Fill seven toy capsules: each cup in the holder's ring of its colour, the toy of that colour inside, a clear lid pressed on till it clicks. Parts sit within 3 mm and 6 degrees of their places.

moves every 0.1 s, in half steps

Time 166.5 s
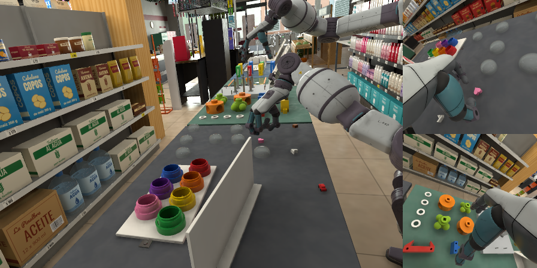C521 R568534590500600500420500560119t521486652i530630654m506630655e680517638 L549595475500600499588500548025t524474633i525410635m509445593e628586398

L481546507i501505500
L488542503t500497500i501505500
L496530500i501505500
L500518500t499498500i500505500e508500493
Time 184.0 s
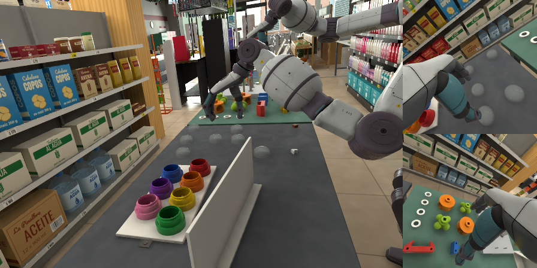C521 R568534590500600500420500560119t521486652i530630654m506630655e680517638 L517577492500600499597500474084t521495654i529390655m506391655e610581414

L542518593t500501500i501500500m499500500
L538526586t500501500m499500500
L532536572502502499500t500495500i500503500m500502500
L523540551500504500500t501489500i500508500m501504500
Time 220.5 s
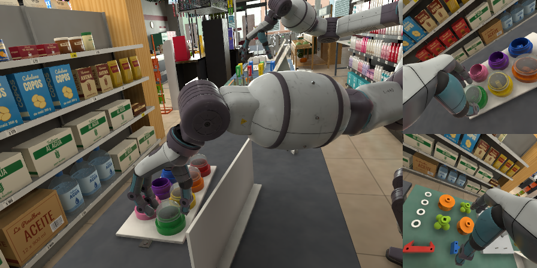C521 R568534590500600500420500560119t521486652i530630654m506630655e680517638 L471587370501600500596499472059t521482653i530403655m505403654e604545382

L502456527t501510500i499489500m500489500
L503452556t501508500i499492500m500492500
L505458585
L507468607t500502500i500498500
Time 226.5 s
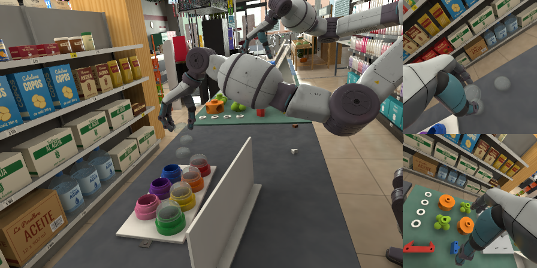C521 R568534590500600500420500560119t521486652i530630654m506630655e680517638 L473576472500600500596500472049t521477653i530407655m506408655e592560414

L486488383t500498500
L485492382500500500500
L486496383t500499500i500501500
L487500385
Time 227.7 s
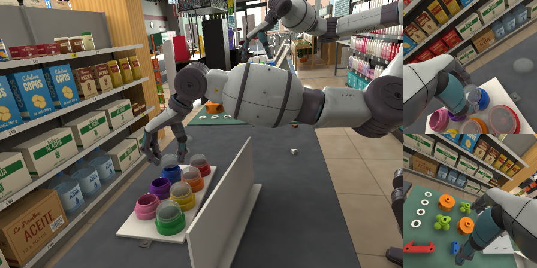C521 R568534590500600500420500560119t521486652i530630654m506630655e680517638 L467584424501600500596499471050t521478653i530407655m506408655e599554395

hold
hold
hold
L500510500
L502520499
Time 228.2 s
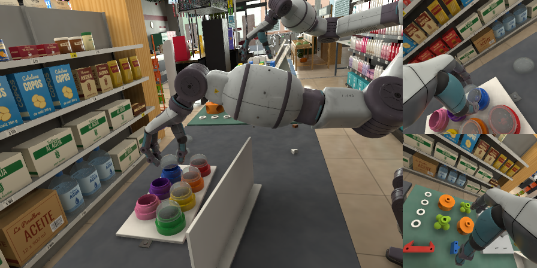C521 R568534590500600500420500560119t521486652i530630654m506630655e680517638 L466585424501600500596499472050t521478653i530407655m506408655e599554395

L502524499
L500518500
L500512500
hold
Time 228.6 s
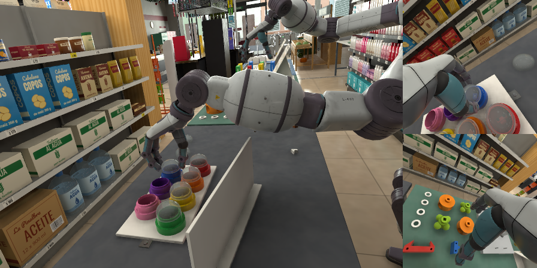C521 R568534590500600500420500560119t521486652i530630654m506630655e680517638 L467588423501600500596499472050t521478653i530407655m506408655e600555395

hold
hold
L501504502t501492499i500505499m500502499
L501510502t502482497i500511498m500506498
L501514502t503471493i500518496m500509497
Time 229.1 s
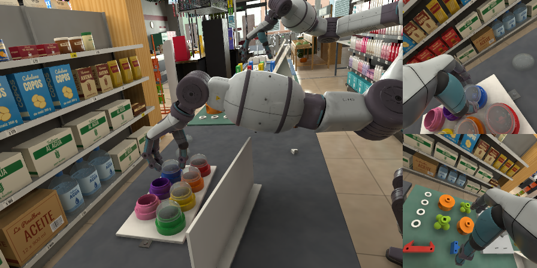C521 R568534590500600500420500560119t521486652i530630654m506630655e680517638 L467589424500600500596500472047t521476653i530408655m505409654e600556395

L500518500t503469493i499519496m501509498
L500518500i499519496m501510498
L498514501
L498500501i499520496
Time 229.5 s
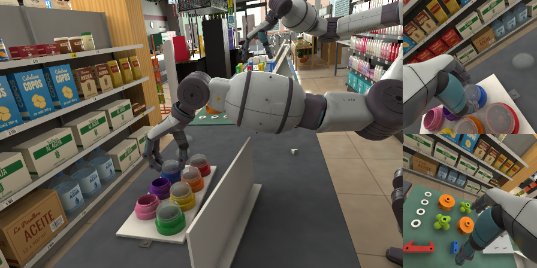C521 R569534590500600500420500560119t521486652i530630654m506630655e680517638 L467589424500600500596500472046t521475653i530408655m506409654e600556396

L500486500
L500486500
L500488500
hold
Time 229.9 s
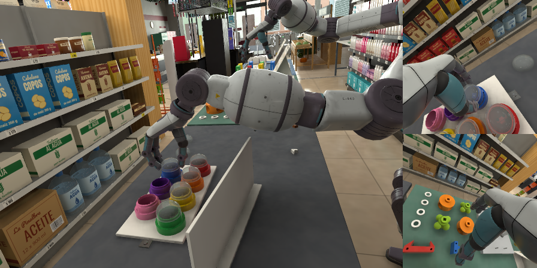C521 R568534590500600500420500560119t521486652i530630654m506630655e680517638 L467587424500600500596499472046t522475653i530408655m506409655e600555395

hold
hold
hold
L500506500t501485497i500510498m500505499
L500512500t501500500i500501500m500501500
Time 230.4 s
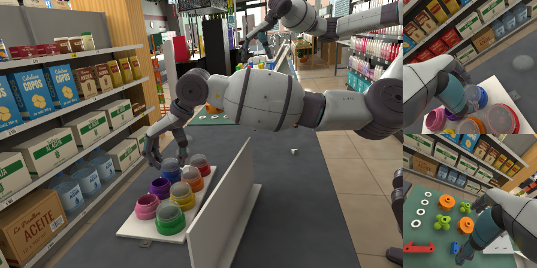C521 R568534590500600500420500560119t521486652i530630654m506630655e680517638 L467587424501600500596499472046t522476653i530408655m506409655e600555395

Lt500501500i500499500m500499500
L500504500501500502500
L500498500t500499500i500499500m500498500
L500494500t499500500i500499500
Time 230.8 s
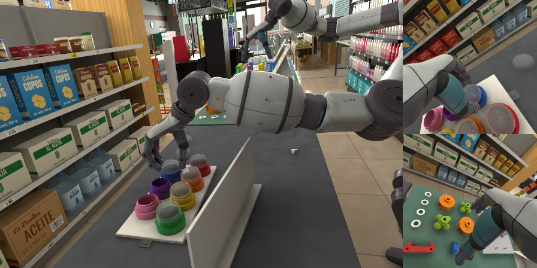C521 R568534590500600500420500560119t521486652i530630654m506630655e680517638 L467589424500600500596500472050t522478653i530406655m505408655e600556395

L500484500t500504500i500495500m500495500
L499476503t500508500i499491500m500491500
L501466509t500510500i500490500m500490500
L502462520t500510500i500490500m500490500
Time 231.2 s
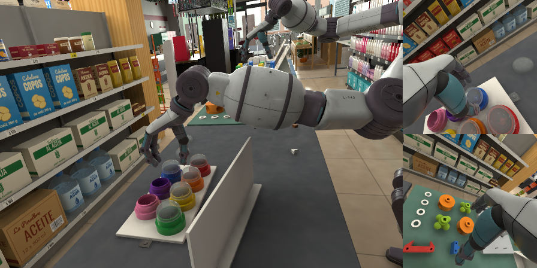C521 R568534590500600500420500560119t521486652i530630654m506630655e680517638 L467584424500600500596500472065t522485653i530398655m505399655e600555395

L505462545t500509500i500492500m500491500
L507470572i500495500
L509482592t500503500
L510494601
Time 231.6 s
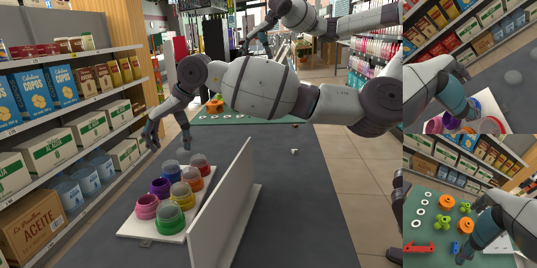C521 R568534590500600500420500560119t521486652i530630654m506630655e680517638 L468578437500600500596500472082t521493653i530391655m505391655e597555398

L510504605
L510512605
L509518596
L509524583
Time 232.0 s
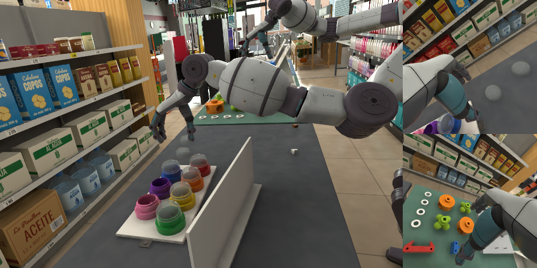C521 R568534590500600500420500560119t521486652i530630654m506630655e680517638 L470580458500600500596500472082t521493653i530391655m505391655e595559407

L506532561
L504538544
L503532521
L501524509
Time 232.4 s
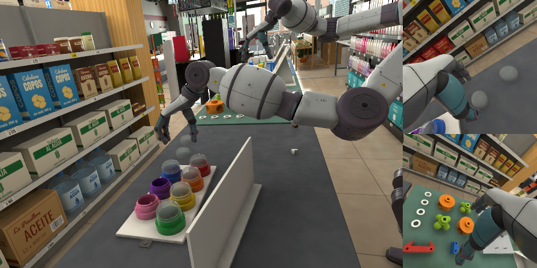C521 R568534590500600500420500560119t521486652i530630654m506630655e680517638 L471587468500600500596500472082t521493653i530391655m505391655e595563412

L501512502
hold
L500500500
hold
hold
